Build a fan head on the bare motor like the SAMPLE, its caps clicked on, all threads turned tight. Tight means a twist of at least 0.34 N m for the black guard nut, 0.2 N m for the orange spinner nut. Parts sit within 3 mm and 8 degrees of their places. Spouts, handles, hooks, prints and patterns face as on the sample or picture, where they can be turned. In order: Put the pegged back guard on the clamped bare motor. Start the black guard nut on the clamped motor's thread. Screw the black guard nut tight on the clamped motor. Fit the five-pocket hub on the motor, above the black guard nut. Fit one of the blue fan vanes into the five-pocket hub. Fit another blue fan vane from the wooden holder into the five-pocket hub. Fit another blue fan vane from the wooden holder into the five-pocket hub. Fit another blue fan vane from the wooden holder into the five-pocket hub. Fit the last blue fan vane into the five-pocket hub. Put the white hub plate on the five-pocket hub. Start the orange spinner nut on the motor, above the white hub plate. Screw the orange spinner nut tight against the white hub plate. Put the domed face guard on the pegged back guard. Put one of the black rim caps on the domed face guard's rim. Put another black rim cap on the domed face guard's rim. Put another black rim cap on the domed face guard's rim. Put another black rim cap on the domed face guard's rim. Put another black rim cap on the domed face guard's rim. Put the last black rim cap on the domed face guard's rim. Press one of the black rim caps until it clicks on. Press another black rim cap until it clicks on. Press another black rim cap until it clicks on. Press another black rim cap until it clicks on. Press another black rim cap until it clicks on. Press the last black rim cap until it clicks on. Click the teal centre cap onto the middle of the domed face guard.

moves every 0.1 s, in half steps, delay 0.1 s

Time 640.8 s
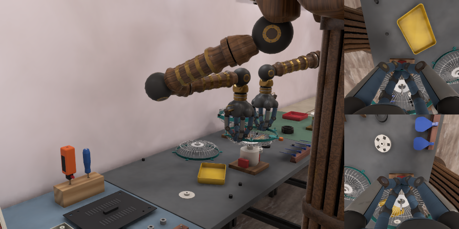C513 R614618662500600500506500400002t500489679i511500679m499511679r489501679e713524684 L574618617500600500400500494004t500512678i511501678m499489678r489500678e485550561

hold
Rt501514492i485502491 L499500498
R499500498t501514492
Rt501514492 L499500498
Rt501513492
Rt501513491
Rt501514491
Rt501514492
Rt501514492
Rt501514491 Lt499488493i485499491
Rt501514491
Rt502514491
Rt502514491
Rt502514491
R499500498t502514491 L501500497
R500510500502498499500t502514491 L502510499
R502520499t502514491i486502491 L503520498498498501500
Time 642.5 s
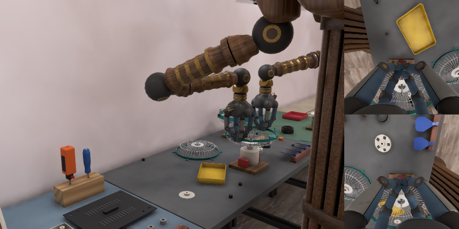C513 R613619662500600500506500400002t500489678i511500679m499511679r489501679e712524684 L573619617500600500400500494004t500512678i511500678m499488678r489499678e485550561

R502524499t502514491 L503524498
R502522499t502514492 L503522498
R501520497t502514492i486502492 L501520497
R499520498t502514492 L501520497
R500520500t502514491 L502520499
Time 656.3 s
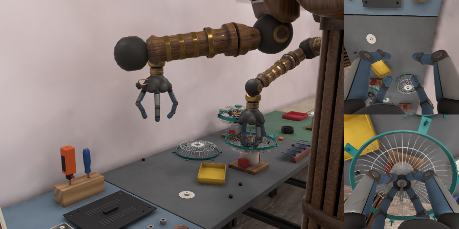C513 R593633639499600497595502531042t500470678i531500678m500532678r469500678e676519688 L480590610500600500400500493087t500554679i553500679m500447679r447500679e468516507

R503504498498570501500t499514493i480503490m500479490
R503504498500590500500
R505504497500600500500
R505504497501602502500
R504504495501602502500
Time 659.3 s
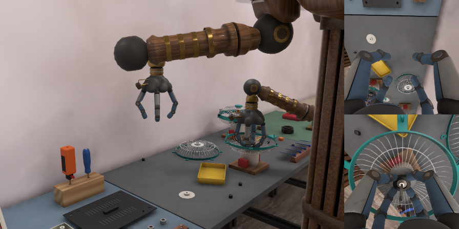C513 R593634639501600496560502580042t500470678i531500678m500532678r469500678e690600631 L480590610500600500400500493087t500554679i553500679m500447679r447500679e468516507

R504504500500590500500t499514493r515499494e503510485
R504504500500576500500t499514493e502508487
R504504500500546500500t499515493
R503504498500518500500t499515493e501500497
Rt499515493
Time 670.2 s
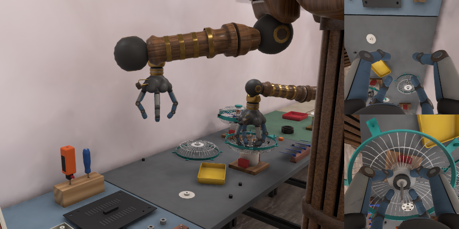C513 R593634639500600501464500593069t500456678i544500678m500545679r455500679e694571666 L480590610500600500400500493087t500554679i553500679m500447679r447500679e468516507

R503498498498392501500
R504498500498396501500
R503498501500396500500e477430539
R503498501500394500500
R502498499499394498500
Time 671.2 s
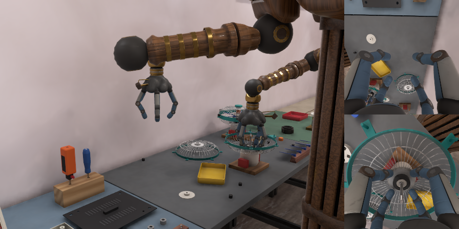C513 R593634639500600500431500427069t500456678i545500678m500545679r455500679e682533685 L480590610500600500400500493087t500554679i553500679m500447679r447500679e468516507

R503498501500400500500
R503498501498400501500e471442510
R504498500498400501500
R503498498500400500500
R502498499500400500500
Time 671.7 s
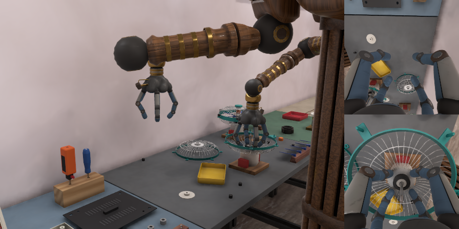C513 R593634640500600500521500402069t500456678i545500678m500545679r455500679e673517688 L480590610500600500400500493087t500554679i553500679m500447679r447500679e468516507

R502498499500400500500e466448501
R502498499500398500500
R503498498500398500500
R503498498498400501500e469458495
R503498501498400501500
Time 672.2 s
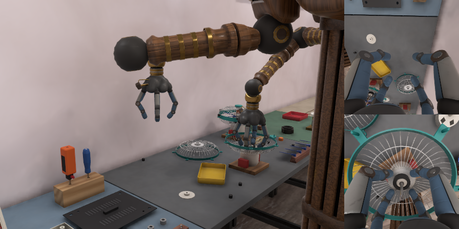C513 R593634639500600500592500461069t500456678i545500678m500545679r455500679e664504688 L480590610500600500400500493087t500554679i553500679m500447679r447500679e468516507

R503498501500402500500
R503500498500414500500e470466492
R504502500500432500500
R502502499500462500500
R502500499500488500500
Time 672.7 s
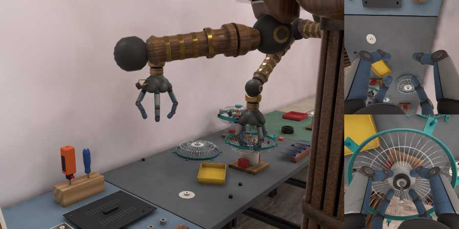C513 R593634639500600500590500543069t500456678i545500678m500545679r455500679e656494686 L480590610500600500400500493087t500554679i553500679m500447679r447500679e468516507

hold
hold
Rt500502500i498500500m500497500r502500500
Rt500504500i496500500m500495500r504500500
Rm500495500r504500500
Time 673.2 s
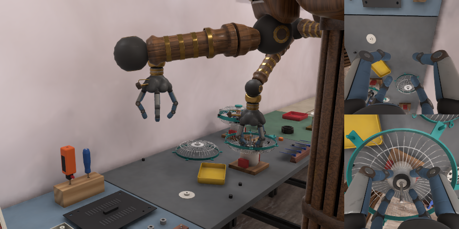C513 R593634639500600500588500548065t500458678i543500678m500542679r456500679e655494686 L480590610500600500400500493087t500554679i553500679m500447679r447500679e468516507

R502498499500502500500t500504500i496500500m500495500r504500500
Rt500504500i496500500m500495500r504500500
R504500500500508500500i496500500m500495500r504500500
R504500500501534502500t500504500i496500500m500495500r504500500
R503498498501564502500t500504500i496500500m500495500r504500500e520524507
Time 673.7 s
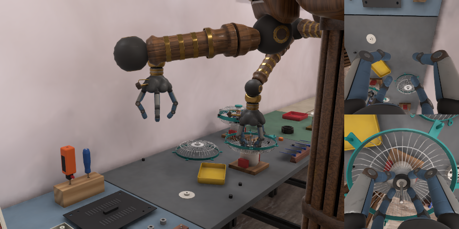C513 R593634640500600500593500537052t500463678i537500678m500535679r462500679e657496687 L480590610500600500400500493087t500554679i553500679m500447679r447500679e468516507

R503498498500584500500i496500500m500495500r504500500
R502500499500596500500t500504500i496500500m500495500r505500500
R502500499500600500500t500499500i496500500m500500499r505500500e532546507
R502500499500600500500i501500500m500500499r505500500
R503500501501600502500t500501500i499500500m500497499r501500500
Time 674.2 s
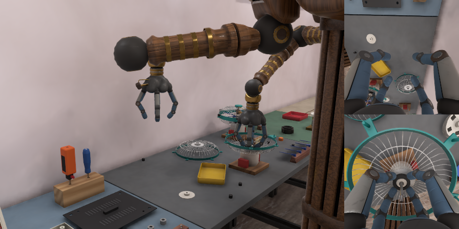C513 R593634639500600500587499451048t500465679i534500679m500533679r468501679e665506689 L480590610500600500400500493087t500554679i553500679m500447679r447500679e468516507

R503500501501602502500t500507498i491500496m500489496r508499496e531546501
R503500498500602500500t500512495i483500493m500481492r516499492
R503502498500600500500t500514493i479500490m500477489r521499489
R503500501500600500500t500514494i481500491
R503500501500600500500e526550494
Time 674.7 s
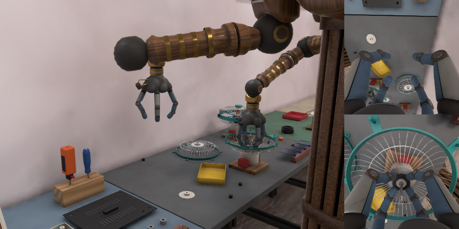C513 R593634639500600500520500402043t500468678i531500678m500530679r469500678e673517688 L480590610500600500400500493087t500554679i553500679m500447679r447500679e468516506

R503500501502602499500r520500491
R504498500502602499500
R504500500500600500500
R504500500500602500500e528556484
R504498500500604500500
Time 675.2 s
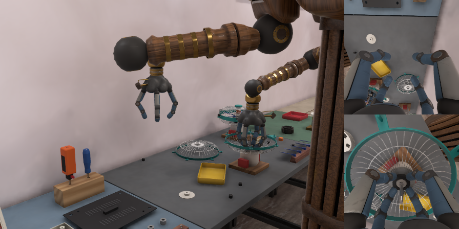C513 R593634639500600500431500428043t500468678i531500678m500531679r469500678e681533686 L480590610500600500400500493087t500554679i553500679m500447679r447500679e468516506

R504500500500606500500
R504500500500606500500e524564474
R504498500502606499500
R504500500502606499500r519501490
R504500500500604500500e520568463
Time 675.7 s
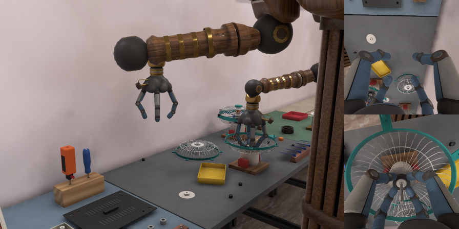C513 R593634640500600500402500520043t500468678i531500678m500531679r469501678e689550679 L480590610500600500400500493087t500554679i553500679m500447679r447500679e468516507

R506498499500604500500
R505498497500606500500
R503500498500610500500e511570447
R503498498502610499500
R505498497502610499500
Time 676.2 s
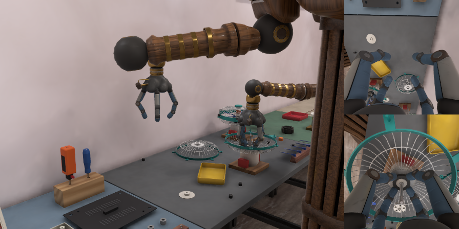C513 R593634640500600499466501594043t500468678i532500678m501531679r469501678e694569666 L480589610500600500400500493087t500554679i553500679m500447679r447500679e468516507

R503500498500612500500e500572433
R503498498500612500500
R503498498502610499500
R503500498502610499500m499478489r518501491e485564419
R503500498502602499500
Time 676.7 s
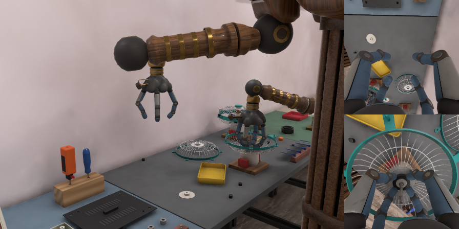C513 R593634640500600499565501576043t500468678i532499678m500530679r469501678e694590646 L480590610500600500400500493087t500554679i553500679m500447679r447500679e468516507

R503498498502584499500e480542435
R503498498502558499500
R503500498500528500500
hold
hold
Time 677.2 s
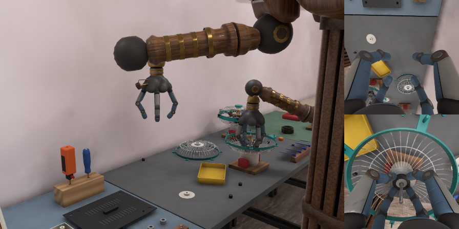C513 R593634640500600499596500529043t500468678i532499678m500530678r469501678e691600630 L480590610500600500400500493087t500554679i553500679m500447679r447500679e468516507

R503498498t500508497i490500496m500488495r510501496
R503496498502496499500t500501500i499500500m500499500r501500500
Rt500499500i501500500m500501500r499500500
R502494499500490500500t500499500i501500500m500501500r499500500
R502494499500464500500t500499499i501500499m500502499r498500499e505478541
R502494499500434500500t500498499i502500499m500502499r498500499
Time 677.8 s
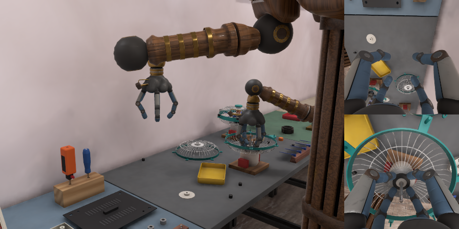C513 R593634639500600500593500535047t500466679i534499679m500532679r467500679e691600631 L480590610500600500400500493087t500554679i553500679m500447679r447500679e468516507

R502496499500410500500t500492500i508500500m500510500r492500500e513448581
R502498499498394501500t500490501i510500501m500512501r489500501
R502498499498388501500i509501501e509430587
R502498499498388501500t500497500m500505500
R502498499498388501500e500424574
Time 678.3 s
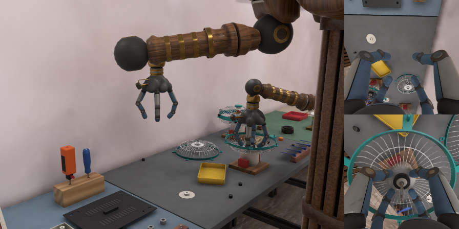C513 R593633640500600501529499596069t500455679i544500679m500544679r456500679e694585652 L480590610500600500400500493087t500554679i553500679m500447679r447500679e468516507

R503498498498388501500r499500500
R504498500497390499500e492422565
R502498499497390499500
R500498500498392501500
R502498499498394501500e482428548
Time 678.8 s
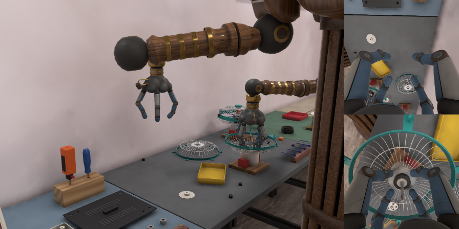C513 R593633639500600500431500572070t500455679i545500679m500545679r455500679e693565670 L480590610500600500400500493087t500554679i553500679m500447679r447500679e468516507

R504498500500394500500
R503498501500394500500
R502498499498396501500e474432531
R502498499498396501500
R504498500500394500500
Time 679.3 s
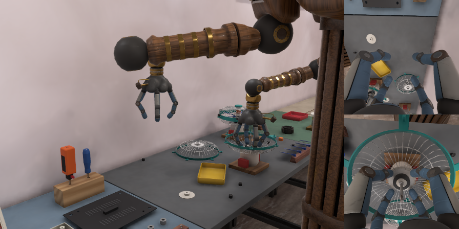C513 R593633639500600500402500480070t500455679i545500679m500545679r455500679e687545681 L480590610500600500400500493087t500554679i553500679m500447679r447500679e468516507

R503498498500394500500
R502498499499396498500e468434521
R502498499499398498500
R502498499500398500500
R503498498498400501500e471444510
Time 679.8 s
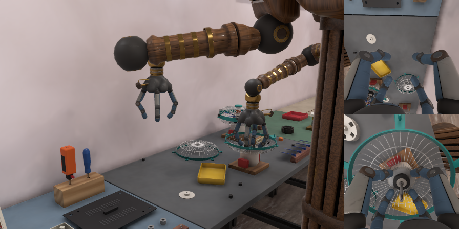C513 R593633639501600500472501404070t500455679i545500679m500545679r455500679e677525687 L480590610500600500400500493087t500554679i553500679m500447679r447500679e468516507

R503498501498400501500
R503498501500400500500
R503498498500400500500
R503498498500398500500e466450501
R504500500500398500500
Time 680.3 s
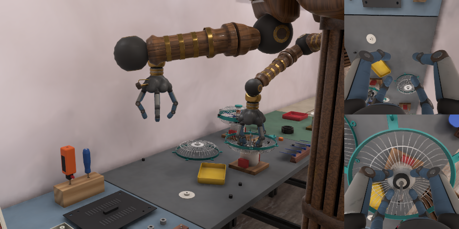C513 R593633639500600500563500422070t500455679i545500679m500545679r455500679e669511689 L480590610500600500400500493087t500554679i553500679m500447679r447500679e468516507

R502498499498400501500
R502498499498400501500e465454495
R502498499500400500500
R502498499500400500500
R504498500500406500500e470464492
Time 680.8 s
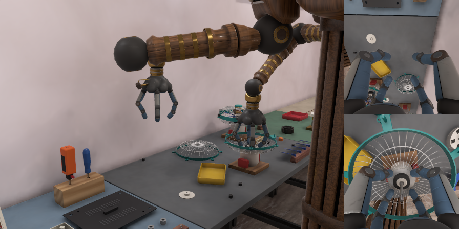C513 R593633639500600500600500497070t500455679i545500679m500545679r455500679e661501688 L480590610500600500400500493087t500554679i553500679m500447679r447500679e468516507

R504500500500420500500
R502502499498442501500
R502502499498472501500
hold
hold
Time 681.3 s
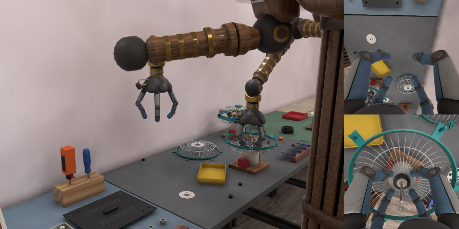C513 R593634639500600500587500549070t500455679i545500679m500545679r455500679e656494686 L480590610500600500400500493087t500554679i553500679m500447679r447500679e468516507

Rt500502500i497500500m500498500r503500500
Rt500505500i495500500m500495500r505500500
R503498498500502500500t500505500i495500500r505500500
Rt500505500i495500500m500495500r505500500
Rt500505500i495500500m500495500r505500500
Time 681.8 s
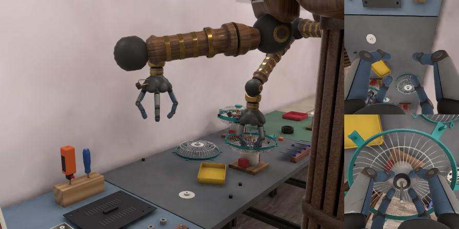C513 R593634639500600500588500548061t500460679i541500679m500541679r460500679e656494686 L480590610500600500400500493087t500554679i553500679m500447679r447500679e468516507

R503500501500508500500t500505500i495500500m500495500r505500500
R503500501500534500500t500505500i495500500m500495500r506500500e503510501
R502500499501564502500t500505500i495500500m500495500r506500500
R503498498501584502500t500505500i494500500m500495500r506500500
R504500500500596500500t500499500i499500500m500495500r506500500
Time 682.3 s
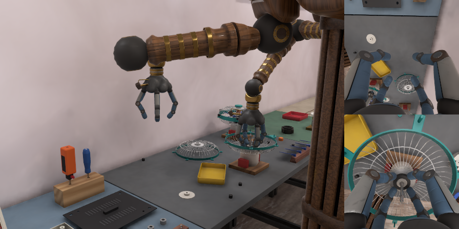C513 R593634639500600500599500516047t500467679i534500679m500534679r467500679e658497687 L480590610500600500400500493087t500554679i553500679m500447679r447500679e468516507

R504500500500600500500t500505498i493500497m500494497r507500497e528546504
R504500500502600499500t500511495i486500493m500487494r514500493
R502500499502600499500t500516492i479500489m500481490r521500488
R503500501500602500500e528550500
R504500500500600500500t500514493r520500490
